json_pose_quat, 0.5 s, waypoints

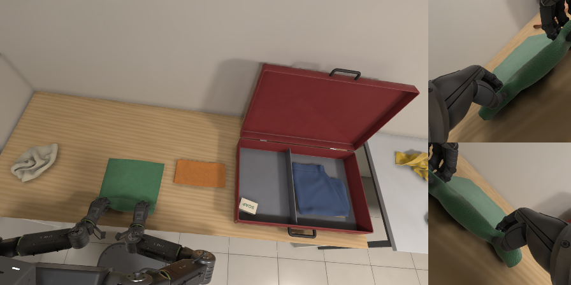R 365 -94 812, 36 3 -93, 93 9 36, 7, tips 14 32 103, 18 51 105, 3 52 105, -11 49 103, -23 47 92. L 364 68 810, 36 -4 -93, -93 9 -36, 4, tips 15 -35 102, 18 -52 105, 4 -51 105, -11 -48 103, -23 -47 92. Base. Camera 180 -328 1965, 45 -7 -89, 7 -99 12
{"right": {"position": [0.365, -0.094, 0.812], "rotation": [0.124, 0.662, 0.726, 0.136], "gripper": 0.007, "thumb": [0.014, 0.032, 0.103], "index": [0.018, 0.051, 0.105], "middle": [0.003, 0.052, 0.105], "ring": [-0.011, 0.049, 0.103], "little": [-0.023, 0.047, 0.092]}, "left": {"position": [0.364, 0.068, 0.810], "rotation": [0.120, -0.659, 0.729, -0.137], "gripper": 0.004, "thumb": [0.015, -0.035, 0.102], "index": [0.018, -0.052, 0.105], "middle": [0.004, -0.051, 0.105], "ring": [-0.011, -0.048, 0.103], "little": [-0.023, -0.047, 0.092]}, "base": [0.000, 0.000, 0.000]}

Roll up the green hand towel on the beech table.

{"right": {"position": [0.361, -0.094, 0.812], "rotation": [0.123, 0.663, 0.727, 0.133], "gripper": 0.000, "thumb": [0.016, 0.058, 0.090], "index": [0.016, 0.033, 0.098], "middle": [0.004, 0.042, 0.101], "ring": [-0.011, 0.045, 0.102], "little": [-0.023, 0.046, 0.092]}, "left": {"position": [0.361, 0.067, 0.811], "rotation": [0.119, -0.660, 0.729, -0.136], "gripper": 0.000, "thumb": [0.016, -0.058, 0.090], "index": [0.016, -0.034, 0.098], "middle": [0.004, -0.041, 0.101], "ring": [-0.011, -0.045, 0.102], "little": [-0.023, -0.046, 0.092]}}
